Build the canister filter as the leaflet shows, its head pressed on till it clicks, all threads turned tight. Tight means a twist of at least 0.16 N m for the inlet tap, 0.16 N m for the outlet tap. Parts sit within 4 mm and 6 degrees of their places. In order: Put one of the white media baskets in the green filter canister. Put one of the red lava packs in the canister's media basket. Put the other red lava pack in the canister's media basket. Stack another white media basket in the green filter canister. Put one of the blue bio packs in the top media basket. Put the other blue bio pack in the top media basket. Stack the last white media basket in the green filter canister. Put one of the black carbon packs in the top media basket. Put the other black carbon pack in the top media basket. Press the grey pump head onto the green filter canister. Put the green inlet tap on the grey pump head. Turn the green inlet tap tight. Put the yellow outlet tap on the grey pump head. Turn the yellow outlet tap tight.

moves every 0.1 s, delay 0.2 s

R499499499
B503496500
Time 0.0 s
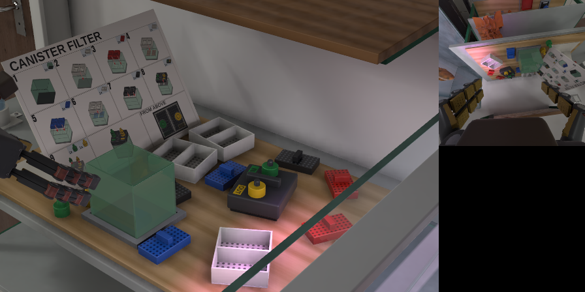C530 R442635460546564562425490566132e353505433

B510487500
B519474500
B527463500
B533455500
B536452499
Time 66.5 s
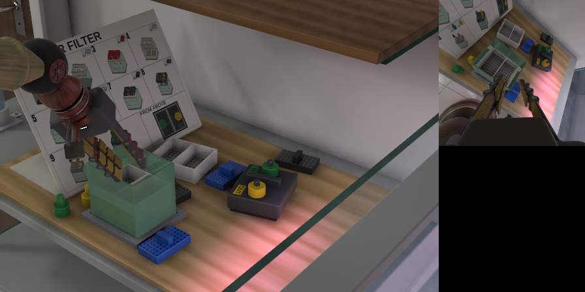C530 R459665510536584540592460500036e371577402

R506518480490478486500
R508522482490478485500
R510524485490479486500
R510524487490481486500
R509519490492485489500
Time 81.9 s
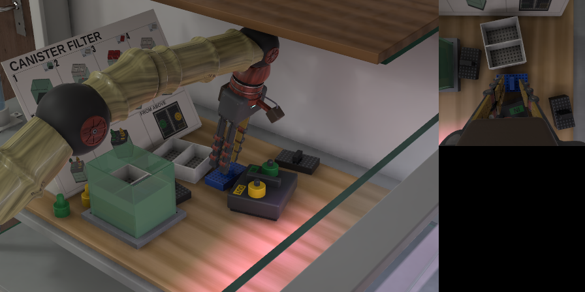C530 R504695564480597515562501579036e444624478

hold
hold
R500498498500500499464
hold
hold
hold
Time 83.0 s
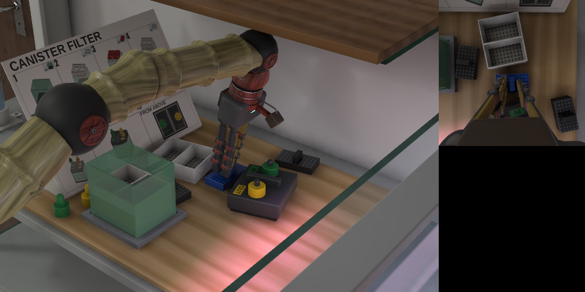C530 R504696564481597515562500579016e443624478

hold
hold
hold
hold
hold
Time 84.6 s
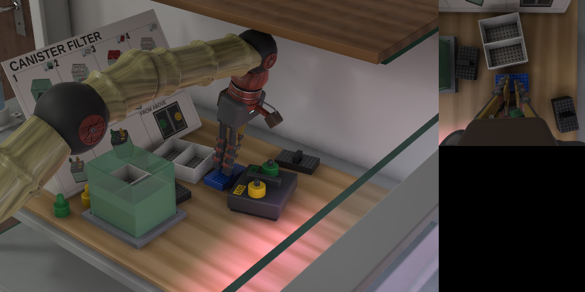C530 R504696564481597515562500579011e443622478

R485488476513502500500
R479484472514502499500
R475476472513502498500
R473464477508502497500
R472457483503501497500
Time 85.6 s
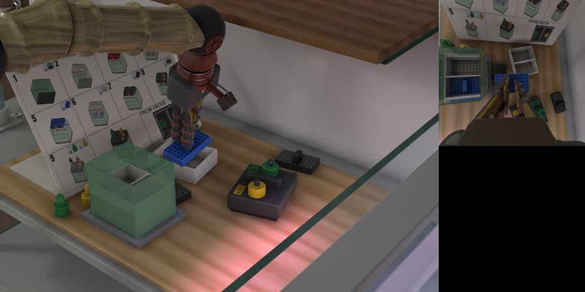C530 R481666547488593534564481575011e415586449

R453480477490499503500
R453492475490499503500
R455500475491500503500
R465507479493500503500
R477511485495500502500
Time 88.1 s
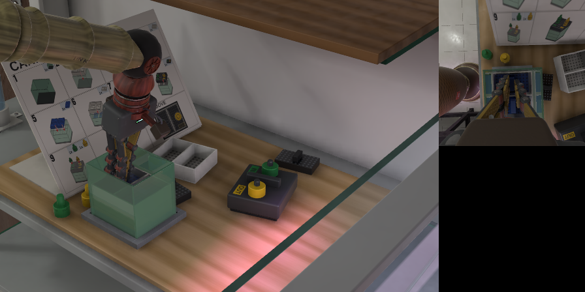C530 R453684533481597516564500577011e404582444

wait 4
R501498499
hold
hold
hold
R499499498500500500516
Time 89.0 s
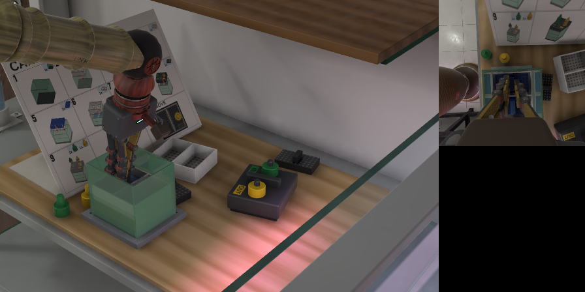C530 R453684534481597516564500577011e404582444

hold
hold
R500498499
hold
R500498499
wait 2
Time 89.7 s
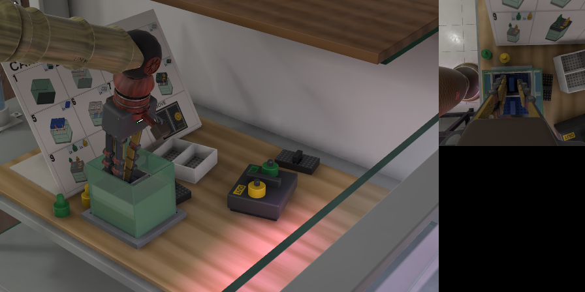C530 R453684534481597516564500577027e404582444

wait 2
R500484498
R500469498500500500505
R500454499
R500453500500501499500
R505462508502508498500
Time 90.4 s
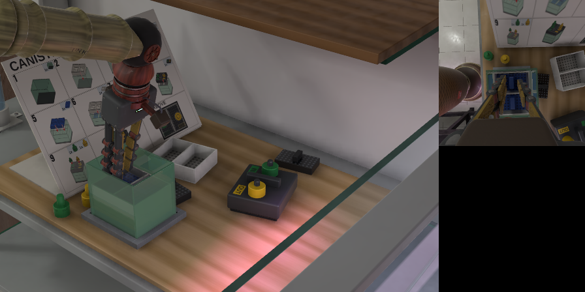C530 R453674533481597516564500577027e402581442

R510477516503516497500
R515491523505524497500
R518497527507527496500
R518500528509529497500
R518501528510529497500
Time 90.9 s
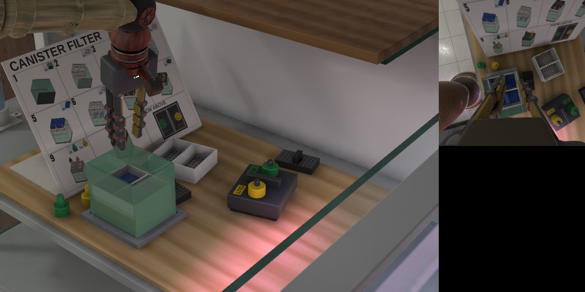C530 R459664543492596526584492554032e401580442

R518504528511529498500
R518507527512528498500
R517510527514527499500
R516511526515527500500
R516512526516526501500
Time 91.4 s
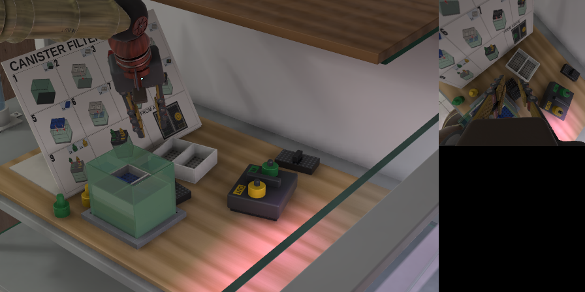C530 R468667557512590542598484506032e400581444

R516513526517525502500
R516513524517524503500
R515512522517522503500
R512509518514517502500
R508506512510511502500
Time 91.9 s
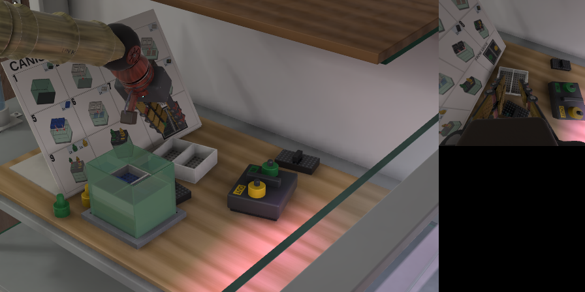C530 R476674571530578556592492461032e402584448

R504502505506506501500
hold
hold
hold
hold
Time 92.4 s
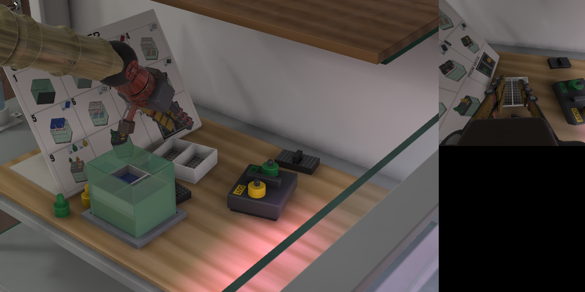C530 R478676574535573559587498451032e402585450

R501505502495500503500
R503510504490500506500
R506516508485500509500
R507520509482500511500
R507523509482500511500
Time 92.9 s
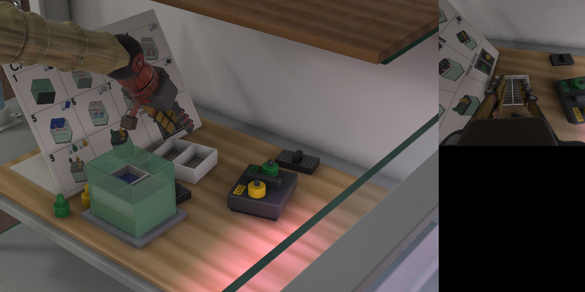C530 R479680576529581550587499451032e406589457

R505524507484500510500
R503524503490500506500
R501522500
R499519498500500500500
R499514498
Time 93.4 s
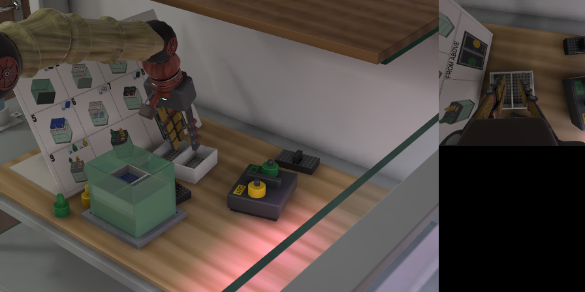C530 R482694580517594530587500451032e415600472

R500509499
R500505500500500500468
R500501499
hold
R500498498
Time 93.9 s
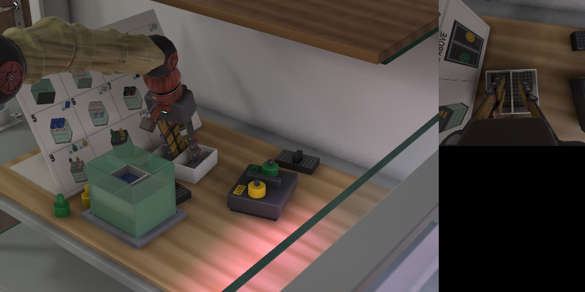C530 R482699580517594530587500452031e416601473

hold
hold
hold
hold
hold
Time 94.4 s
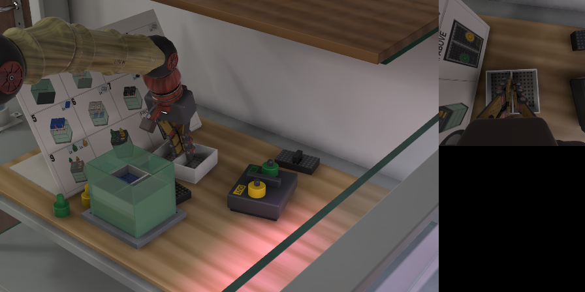C530 R482699579517594530587500452004e416601473

hold
hold
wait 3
R499487497
R498475494
R495461486501502500500
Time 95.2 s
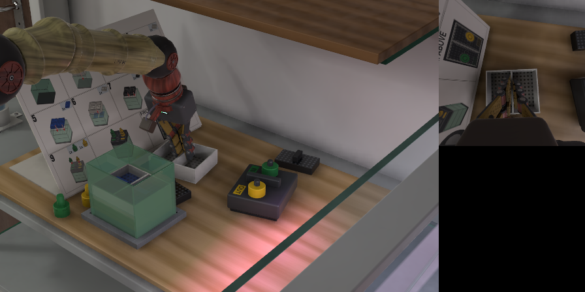C530 R482698579517594530587500452003e416601473

R491457477501504500500
R488455471501504500500
R487456469500504501500
R488458468499505502500
R487460466498505503500
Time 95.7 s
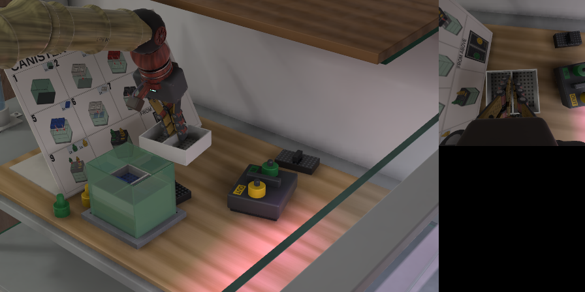C530 R477678569519593531585501447003e409590460

R485465462498505502500
R482471458498505501500
R479481454499504500500
R477488453499504500500
R477495454499504499500
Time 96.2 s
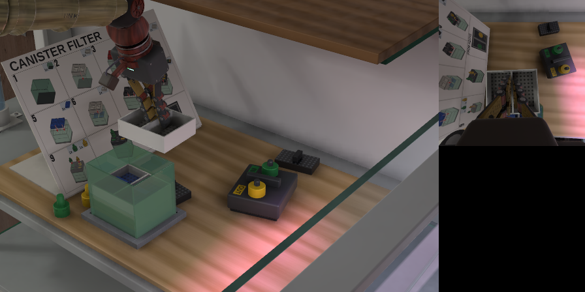C530 R469663550519594528580501440003e398580443

R479499459499504499500
R484506469
R490509480499501500500
R496507490
hold
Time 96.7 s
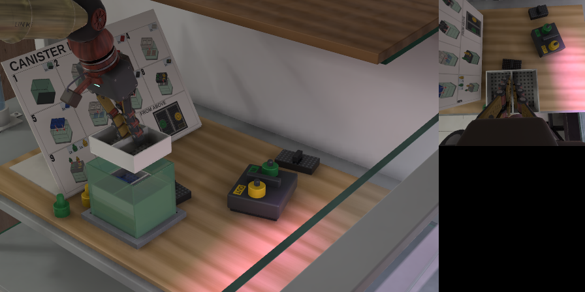C530 R460664533522594527577500436003e389575428

hold
hold
R499500496
R499504495
R499507496
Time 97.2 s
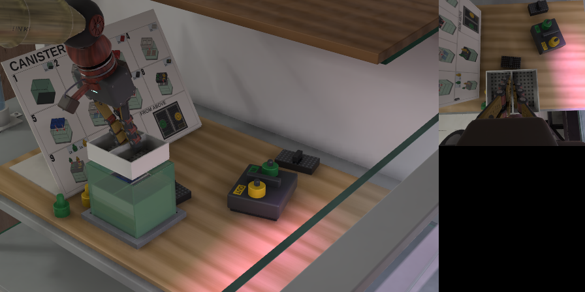C530 R459665532522594526577500436003e388575427

R500509498
R500511498
R500516498
R500522498
R499523499
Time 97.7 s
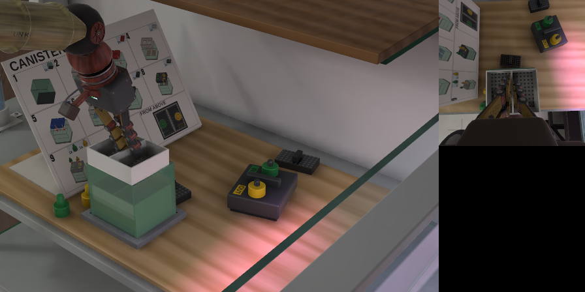C530 R459669531522594526577500436004e389575428

R499521498
R499520498
R500520498501500498500
R500518498
R500516498
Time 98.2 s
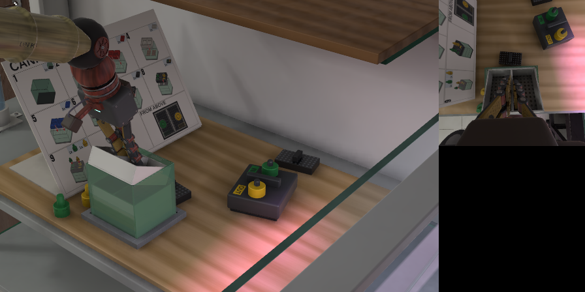C530 R459675531520595525577501436004e391576431

hold
hold
R500510498
R500504499
R500495499
R500485500
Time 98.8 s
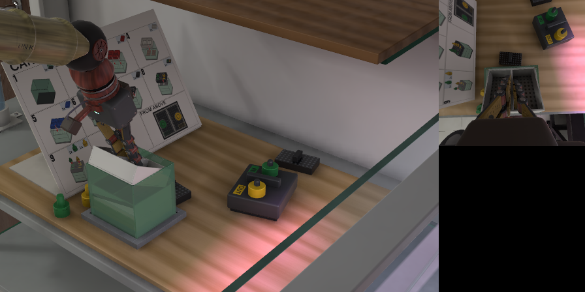C530 R459675531521594526576501436003e390576430

R500476500
R499472499
R500478499
R500484499
hold
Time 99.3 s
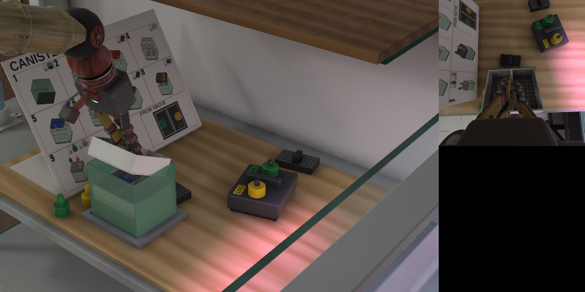C530 R459667532523594526577499436003e388575428

R500496499
hold
hold
hold
R499498498503500499500
R499498498506500496500
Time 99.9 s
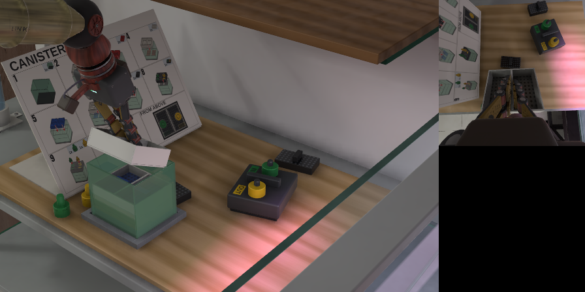C530 R459665532523594526577499436003e388575427

R499498497509500493500
R499498497510500492500
R499499497512500491500
R500499497512500491500
R499498496512500490500
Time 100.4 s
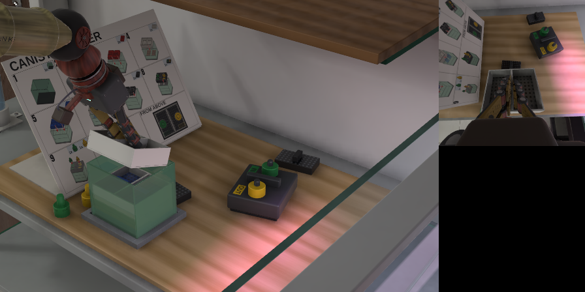C530 R459665532530588536577500436003e384574421

R499498496512500491500
R499499497512500491500
R499499497511500492500
R499498498508500494500
R499498498505500496500
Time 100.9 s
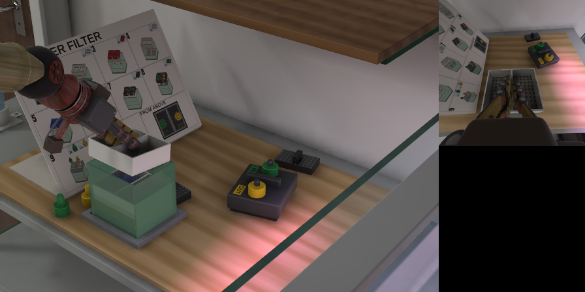C530 R459665531544572554577501436003e377576410

R499498499
hold
hold
hold
R500499498
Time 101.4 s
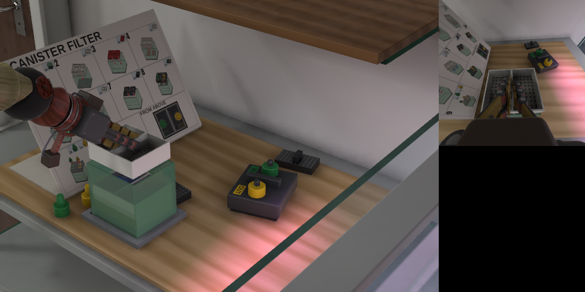C530 R459665531548566558577501436003e376577408

R500501499501499500500
R500504499
R500505499
R500505498
R499503499
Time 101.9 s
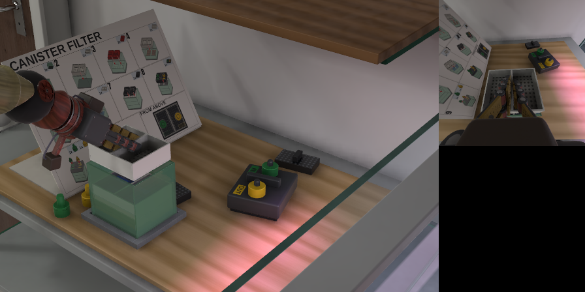C530 R459667531547566559577501437003e376577409

R499504498
R500504498
R500504498
R500504499
R499505499
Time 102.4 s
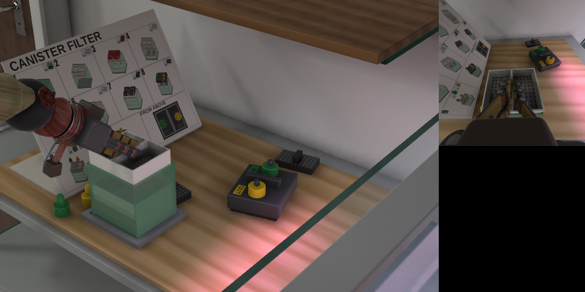C530 R459670531547566559577501437003e377578410

R500504499
R500504498
R500504498
R500504498
R500504499
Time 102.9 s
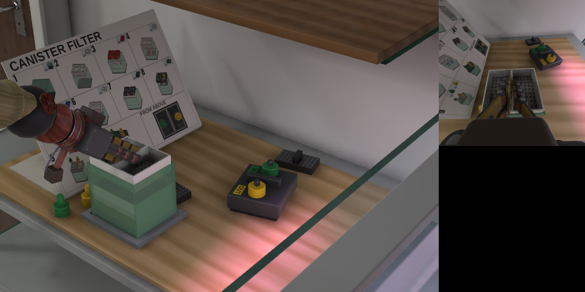C530 R459673531547566559577501437003e377579410

R500504499
R499504499
R499505498
R500504498
R500504498
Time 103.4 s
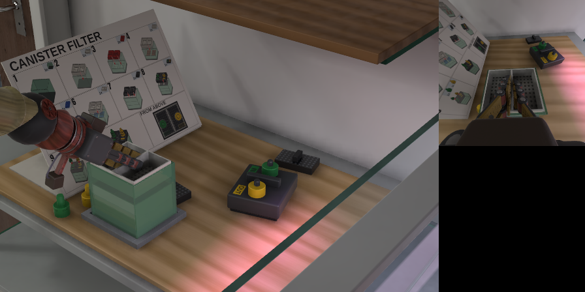C530 R459676531547566559577501437003e378581411

R500504499
R500503499
R500501499
R499500498
hold
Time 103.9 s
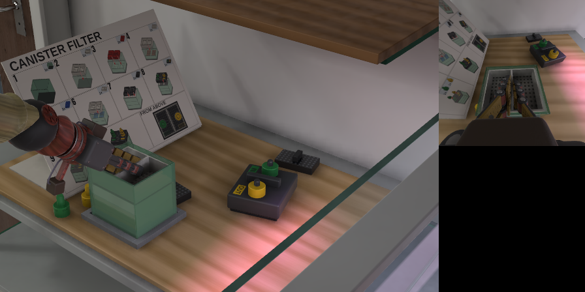C530 R459679531547566559577501437003e378583412

hold
hold
R500499499500500500514
hold
hold
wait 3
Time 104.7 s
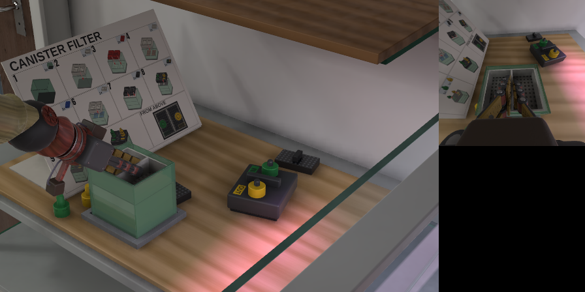C530 R459679531547566559577501437007e378583412

hold
hold
hold
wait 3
R500488498
R500475498500500500516
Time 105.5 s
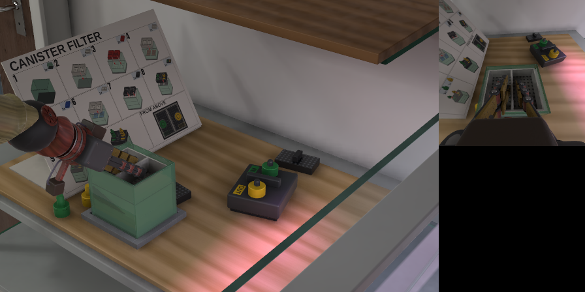C530 R459679531547566559577501437019e378583412

R501462499
R501461499500500501500
R503471501500500503500
R506485502499499505500
R509496504499499507500
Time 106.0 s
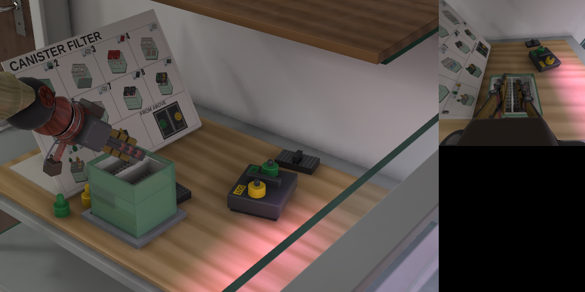C530 R459667531547566559577502437022e376577409

R510498506499499509500
R512500508499498512500
R516501511499497516500e523499527
R520505514498496520500
R524507516498496524500
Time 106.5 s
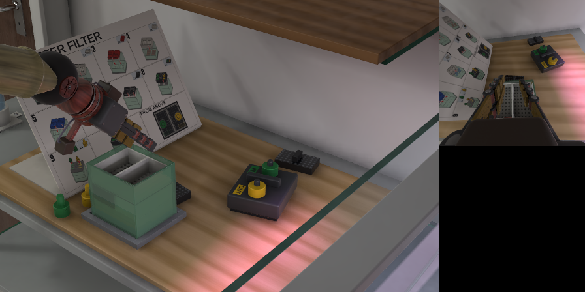C530 R463664534536573558578511438036e381574415

R523511515497495526500
R522515512497495527500
R518521507496494527500
R516526504496495527500
R513530501496495526500
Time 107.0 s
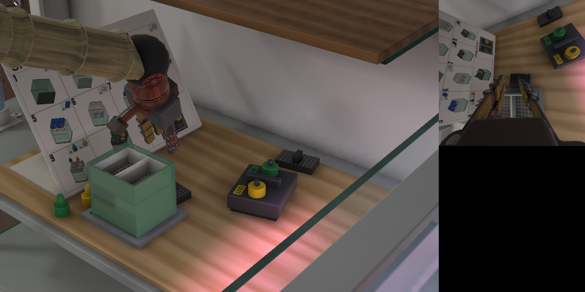C530 R475670542495583555570543443036e408580438

R511530499496495524500
R508526497497495520500
R505518497497497514500
R501509498499498508500
hold
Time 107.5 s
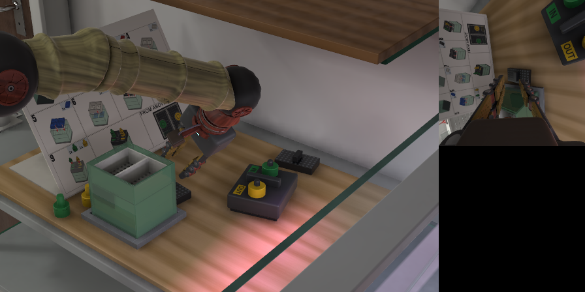C530 R481685542457577548553564445036e432596451

R500499498500500500500
hold
R500499499
R498500501498500497500
R495500503493501492500
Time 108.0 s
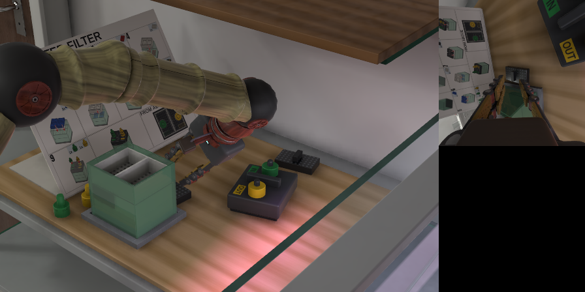C530 R482686542453575546551566444036e434597452

R492501505488501487500
R489501507484500483500
R489502508483500482500
R490502509483500482500
R491502507484501483500
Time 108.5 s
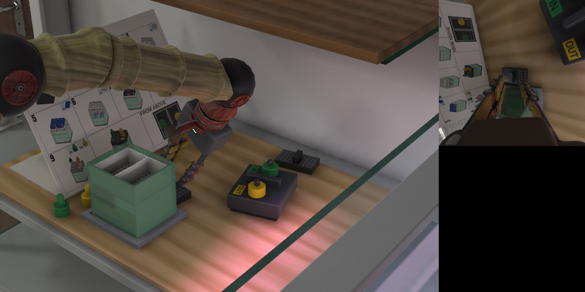C530 R478688545468589532561545434036e424593456

R492502507485500483500
R493504506486500485500
R494508505487500488500
R496512503491500492500
R498515501496500496500
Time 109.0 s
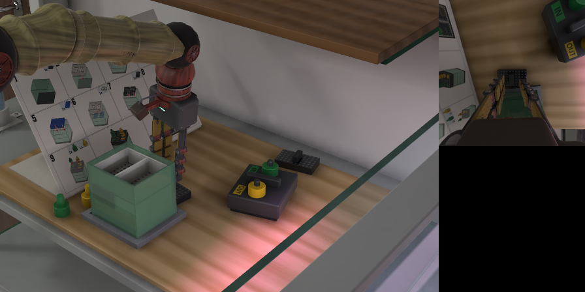C530 R474690549495600506568508427036e416594464

R499513499
R499508498
R500503498500500500464
R500500499
hold
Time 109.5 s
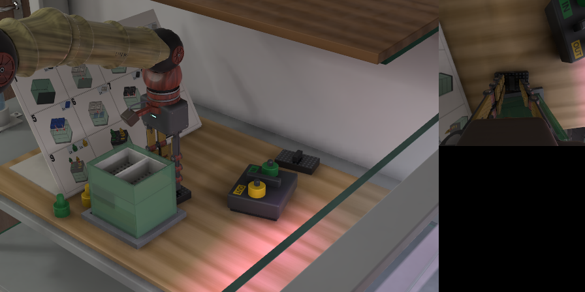C530 R474697550500600500568500427036e416596467

hold
hold
hold
hold
hold
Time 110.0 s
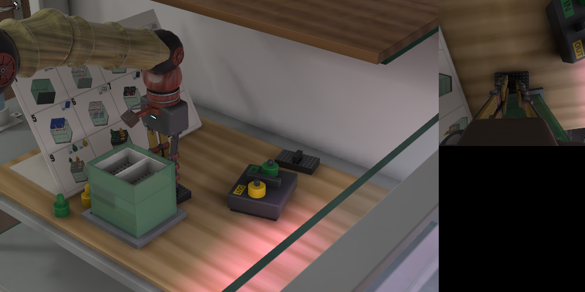C530 R474697550500600500568499427012e416596467

hold
hold
hold
hold
hold
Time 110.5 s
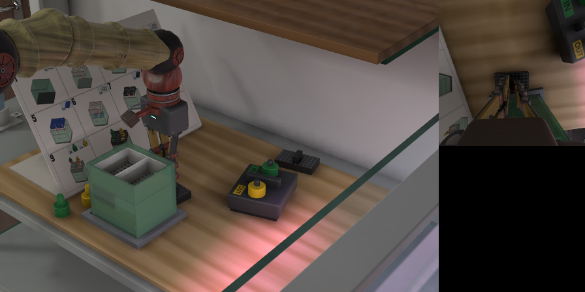C530 R474697550500600500568499427011e416596467

hold
R499485498501502500500
R499471499502505499500
R499458500505512496500
R498455501507519495500
R498455503507524496500
R499456505506527498500
R499460505504528500500
